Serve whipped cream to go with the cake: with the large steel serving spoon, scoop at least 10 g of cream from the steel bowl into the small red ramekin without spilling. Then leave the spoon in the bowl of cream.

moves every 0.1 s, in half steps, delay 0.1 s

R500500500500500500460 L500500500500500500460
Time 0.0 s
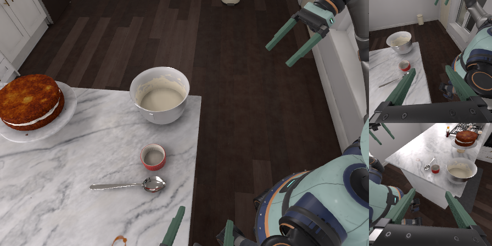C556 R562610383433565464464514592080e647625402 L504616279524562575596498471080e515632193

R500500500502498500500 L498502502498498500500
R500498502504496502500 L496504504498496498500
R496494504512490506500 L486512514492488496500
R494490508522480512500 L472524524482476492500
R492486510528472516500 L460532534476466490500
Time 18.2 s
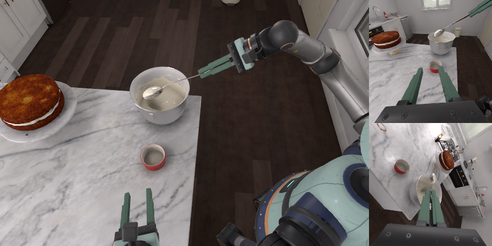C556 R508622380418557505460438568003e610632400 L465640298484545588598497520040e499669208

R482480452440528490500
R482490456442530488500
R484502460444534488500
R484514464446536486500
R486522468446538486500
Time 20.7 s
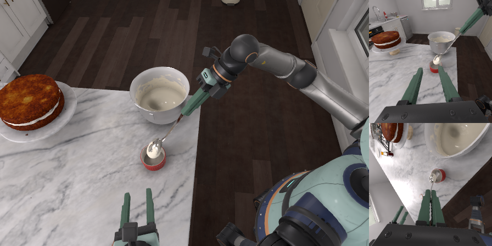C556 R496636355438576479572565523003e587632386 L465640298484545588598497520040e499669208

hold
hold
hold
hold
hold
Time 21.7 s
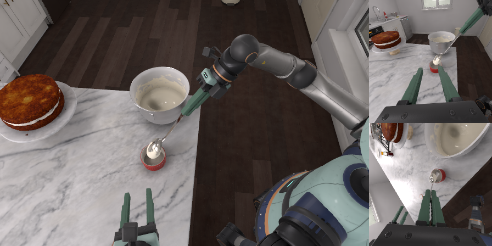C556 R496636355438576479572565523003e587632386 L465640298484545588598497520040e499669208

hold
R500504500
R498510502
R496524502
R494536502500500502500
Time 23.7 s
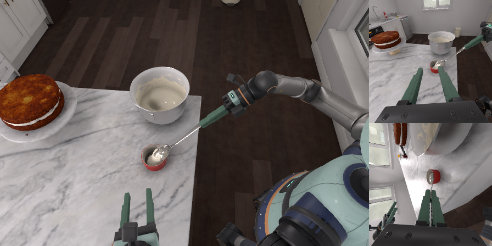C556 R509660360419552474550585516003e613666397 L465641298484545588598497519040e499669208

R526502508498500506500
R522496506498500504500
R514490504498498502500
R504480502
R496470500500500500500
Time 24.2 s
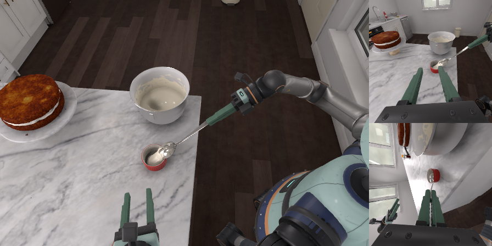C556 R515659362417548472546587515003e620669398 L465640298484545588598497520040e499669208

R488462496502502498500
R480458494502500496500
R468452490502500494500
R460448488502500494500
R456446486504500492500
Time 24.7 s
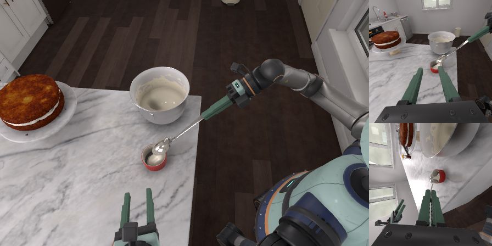C556 R509647360419553473550585516003e612660398 L465640298484546588598497520040e499669208

R460450488504502492500
R472464492502502496500
R484480494500500498500
R494492498
R498498500
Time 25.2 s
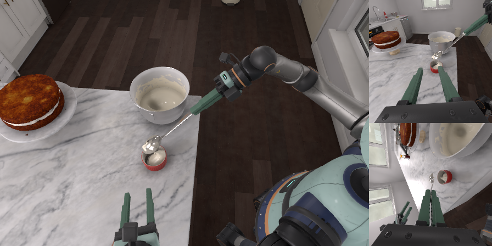C556 R501638358423558474555582518003e599648395 L465640298484546588598497520040e499669208

hold
hold
hold
hold
hold
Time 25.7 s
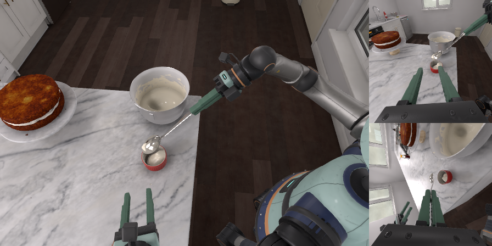C556 R501638358422558474555582518003e599648395 L465640298484545588598497520040e499669208

hold
hold
hold
hold
hold
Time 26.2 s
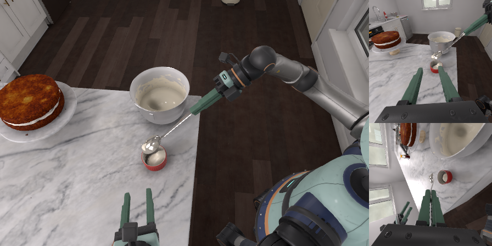C556 R501638358422558474555582518003e599648395 L465640298484545588598497520040e499669208

hold
hold
hold
hold
hold
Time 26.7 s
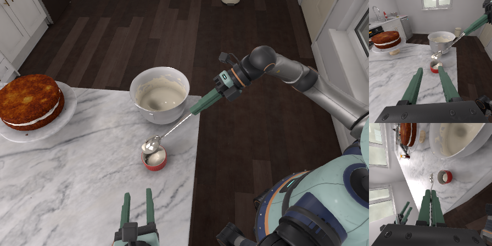C556 R501638358422558474555582518003e599648395 L465640298484545588598497520040e499669208

hold
hold
R500498500504498502500
R500494498512494504500
R502488494528482510500
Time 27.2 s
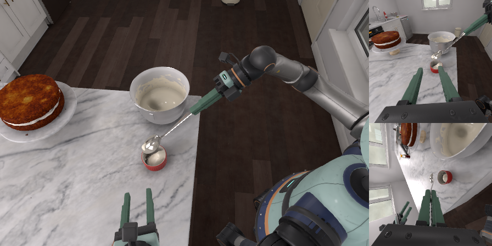C556 R501637358422558475554582520003e599647395 L465640298484545588598497520040e499669208

R504482488546472516500
R504478486558466520500
R506476486564462520500
R506476488568460518500
R506478488568460518500
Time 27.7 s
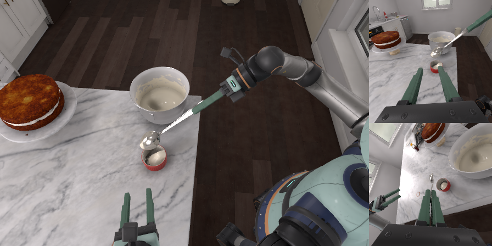C556 R502632354420557480529565570003e599642395 L465640298484545588598497520040e499669208

R504478488568460518500
R504478490568460518500
R506478490568460516500
R506478492570460514500
R506480506570462512500
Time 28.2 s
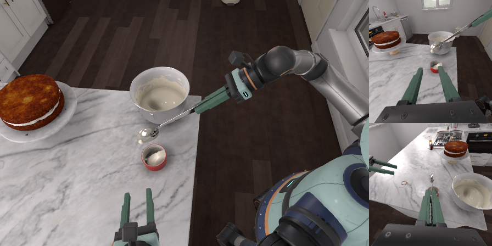C556 R504626352418555486490509599003e600634395 L465640298484545588598497520040e499669208

R506482526570464510500
R508486558572468504500
R509488586576470498500
R509488600576470492500
R509488606574470490500
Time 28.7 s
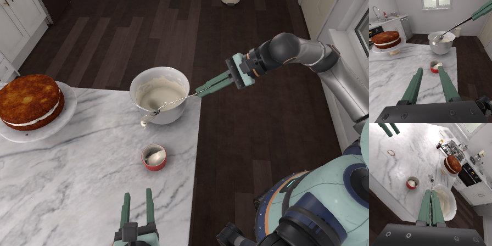C556 R506622366419558499461446574003e605626396 L465640298484545588598497520040e499669208

R507488610572468486500
R503492606568468484500
R497510586554472484500
R494532562538480484500
R490558536520490486500
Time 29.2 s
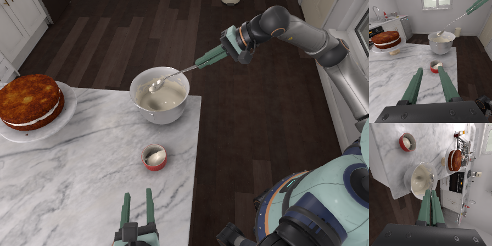C556 R507622392426566514437425521003e609622397 L465640298484545588598497520040e499669208

R486576514506496488500
R484582504500498490500
R484578502498500492500
R488566500498500494500
R490554500498500496500
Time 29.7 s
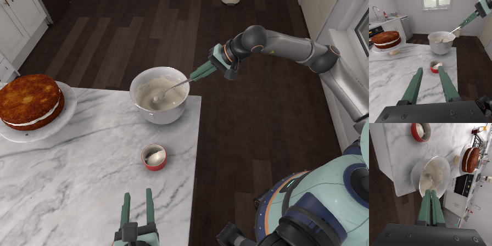C556 R503642396433573515429431515003e607628398 L465640298484545588598497520040e499669208

R492540500
R494534502500500498500
R496530502
R496526500500500498500
R500520500
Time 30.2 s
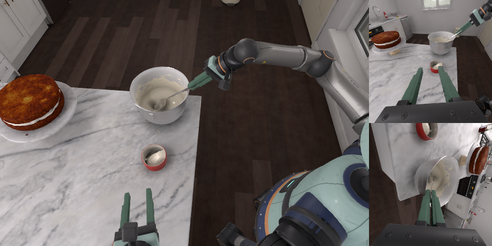C556 R501653396434574515428433516003e606633398 L465640298484545588598497520040e499669208

R500510500
hold
R500500500
hold
hold
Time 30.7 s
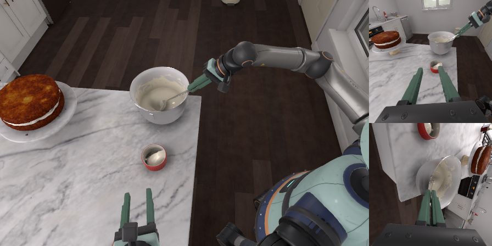C556 R501655396435575515427433516003e606635398 L465640298484545588598497520040e499669208

hold
R500498500500500500517
hold
R500500500
hold
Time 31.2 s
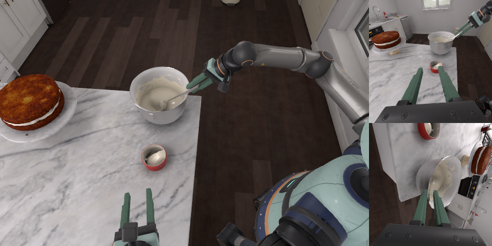C556 R501655396435575514427434516019e605634398 L465640298484545588598497520040e499669208

hold
R504496500
R508490498
R520476496
R534460492500500500528
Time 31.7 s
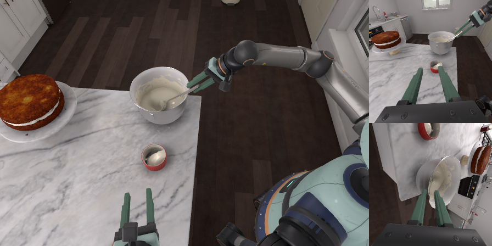C556 R502653396435575515427434516020e606634398 L465640298484545588598497520040e499669208

R542444490
R544432490
R542426490
R538424492
R530438494
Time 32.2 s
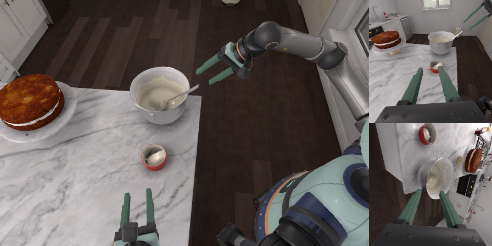C556 R513636393435574515427433516048e612627399 L465640298484545588598497519040e499669208

R520462496
R508482498
R502494500
hold
hold
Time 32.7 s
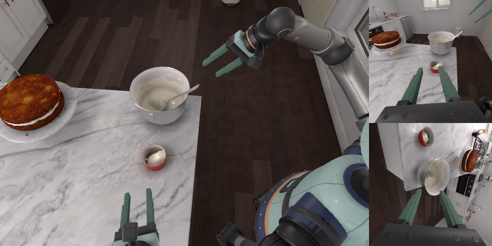C556 R517629392435575514427433516048e614622399 L465640298484545588598497520040e499669208

hold
hold
hold
hold
hold
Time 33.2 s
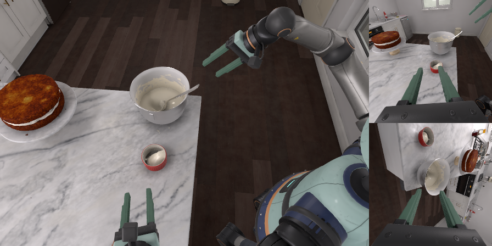C556 R517629392435575514427433516048e614622399 L465640298484545588598497520040e499669208

hold
hold
hold
hold
hold
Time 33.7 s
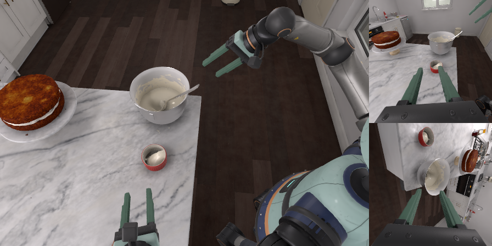C556 R517629392435575514427433516048e614622399 L465640298484545588598497520040e499669208

hold
hold
hold
hold
hold
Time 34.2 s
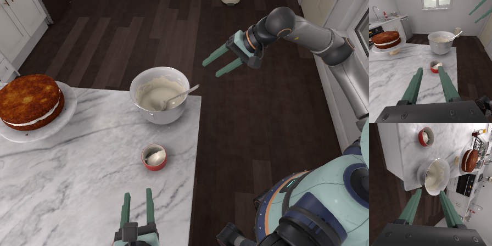C556 R517629392435575514427433516048e614622399 L465640298484545588598497520040e499669208

done
